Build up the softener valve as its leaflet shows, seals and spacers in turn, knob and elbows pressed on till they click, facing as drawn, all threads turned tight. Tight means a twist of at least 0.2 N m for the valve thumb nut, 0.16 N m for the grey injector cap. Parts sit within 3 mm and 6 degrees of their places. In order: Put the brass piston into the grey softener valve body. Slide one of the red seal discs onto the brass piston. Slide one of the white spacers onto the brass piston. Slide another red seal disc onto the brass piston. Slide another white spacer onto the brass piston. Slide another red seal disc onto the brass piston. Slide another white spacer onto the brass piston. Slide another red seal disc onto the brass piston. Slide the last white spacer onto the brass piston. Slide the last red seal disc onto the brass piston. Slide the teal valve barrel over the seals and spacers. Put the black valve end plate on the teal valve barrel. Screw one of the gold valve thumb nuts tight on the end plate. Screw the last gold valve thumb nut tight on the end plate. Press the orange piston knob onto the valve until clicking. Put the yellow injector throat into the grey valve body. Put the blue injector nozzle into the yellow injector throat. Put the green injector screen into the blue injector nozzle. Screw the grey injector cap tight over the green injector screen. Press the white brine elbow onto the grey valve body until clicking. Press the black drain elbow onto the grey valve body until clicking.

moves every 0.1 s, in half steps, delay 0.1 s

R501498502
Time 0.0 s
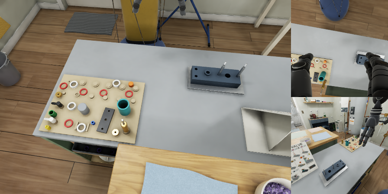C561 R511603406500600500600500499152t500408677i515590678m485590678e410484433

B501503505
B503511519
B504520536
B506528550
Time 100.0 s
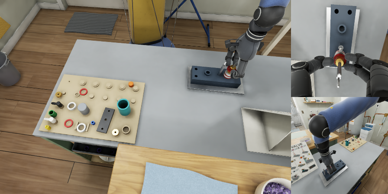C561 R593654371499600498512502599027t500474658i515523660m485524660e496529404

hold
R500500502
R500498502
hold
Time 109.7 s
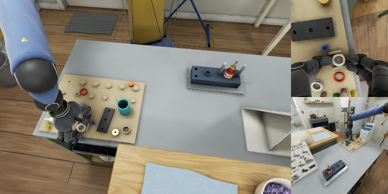C561 R431673310500600500460500408038t500469658i515529660m485530660e395551408

hold
Rt500506501i500495500m500495500
Rt500506501
Rt500505500i500495500m500495500
Rt500503500i500495500m500495500
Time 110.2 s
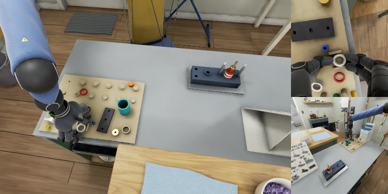C561 R431673310501600500460500408029t500474659i515525660m485526660e395551408

Ri500495500m500495500
Rt500497499i500499499m500499499
Rt500500498i500498498m500498498
Rt500502498i500498498m500497498
Ri500497499
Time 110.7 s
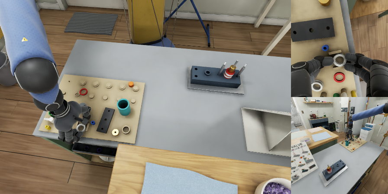C561 R431673310501600500460500408027t500473658i515523660m485524660e395551408

Ri500498499
R502492504t500503499i500497499m500496499
R502486504
R500474502
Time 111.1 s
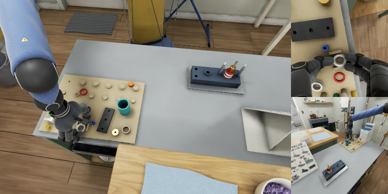C561 R431673310501600500460500408027t500474658i515522660m485524660e395551408

R500460504
R502444504i500497499m500496498
R504430504500498500500e508468498
R514426506500492500500t500504499
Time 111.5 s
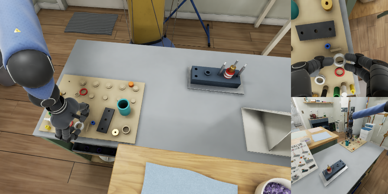C561 R431663310501600499460499408027t500474658i515522660m485524660e393545410

R526430511500486500500i500497499
R541446517502478502500m500495498
R553464522502470502500t500505498i500496499
R561478524500464500500
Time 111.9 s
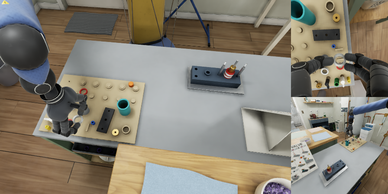C561 R437651312500600499473499404027t500474659i515522660m485523660e393538410

R561484524500464500500e524488489
R561486524502464500500e528486489
R563486526502462500500
R563488526500464500500
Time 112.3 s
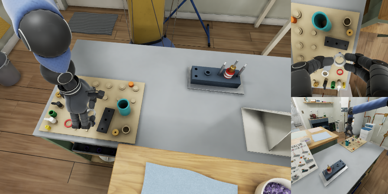C561 R450648317500600499501499400026t500474659i515522660m485523660e396534409

R563488526500464500500
R561488526500464500500
R561486524500464500500e530488489
R561486524502464500500e534484489
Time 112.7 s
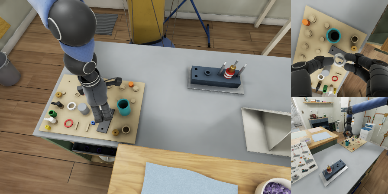C561 R464646323500600499529499404026t500474659i515522660m485523660e401531408

R563486524502462500500
R563488524500464498500
R563488526500464498500
R561486526500464500500
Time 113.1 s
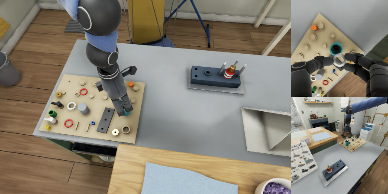C561 R477644328500600499554499416026t500474659i515522660m485523660e407528406

R563486526500464500500e538488489
R563486524500464500500e542486489
R563486524500464500500e538488491
R561488526500464500500
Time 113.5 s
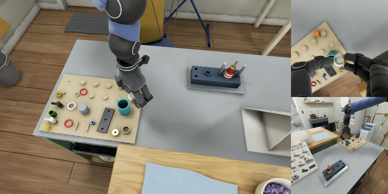C561 R491641333500600499576499435026t500474659i515522660m485523660e414524404

R561488524500464500500
R563488524500462500500
R563486526500464500500
R563486526500464500500e544486493
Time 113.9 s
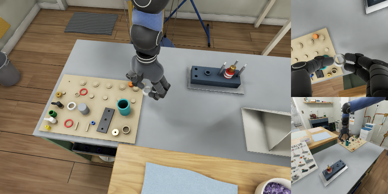C561 R504640338500600499591500458026t500474659i515522660m485523660e422521403

R561486524500464500500e548486492
R561486524500464500500e548490492
R561488526500464498500e548492492
R563488526500462498500
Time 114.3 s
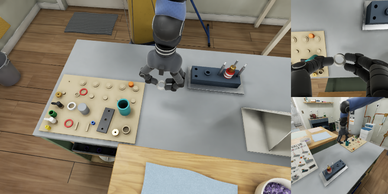C561 R517637343500600499599500485026t500474659i515522660m485523660e432517402

R563488524500464500500
R563486524500464500500
R563486524500464500500
R561486526500464500500
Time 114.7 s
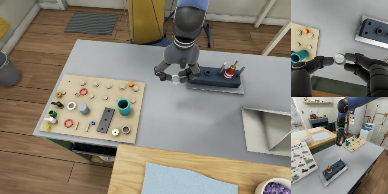C561 R531635348501600500599499513026t500474659i515522660m485523660e442514401

R561488526500464500500e554486500
R561488524500462500500
R563486524500464500500
R561488526500464500500
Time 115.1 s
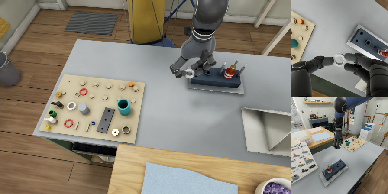C561 R544633353500600500591500541026t500474659i515522660m485523660e453510402

R561488526500464500500
R563488526500464500500e556488506
R563486524498464500500
R563486524498462498500
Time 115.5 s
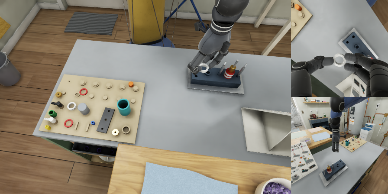C561 R557631359500600500577500564026t500474659i515522660m485523660e465507404

R563488526500464498500
R561488524500464500500
R561488524500464500500
R563488526500464500500e562490514
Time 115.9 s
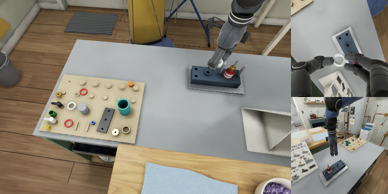C561 R571629364500600500556500583026t500474659i515522660m485523660e477505406

R563488526498464500500e565486518
R561488524498464500500
R559492524500464500500
R555502522500468500500
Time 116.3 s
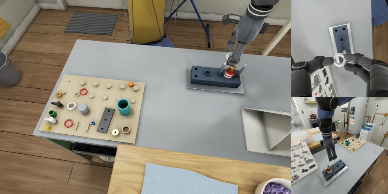C561 R584627369500600500531500595026t500474659i515522660m485523660e489501410

R545518519500474500500
R530534513500482498500t500505497m500496499
R516546507498490498500
R506540504
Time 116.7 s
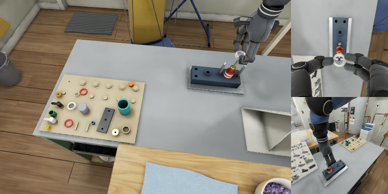C561 R593633372500600500513500599026t500474659i515522660m485523660e496506411

R502518504
R502502504500500500500
hold
hold
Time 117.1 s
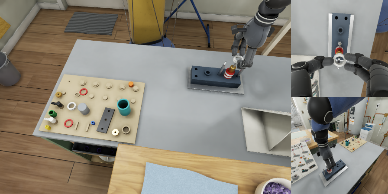C561 R593637372501600500512500599026t500474658i515522660m485524661e497507410

R500516502
R500532502e512524496
R502530502
R502516504
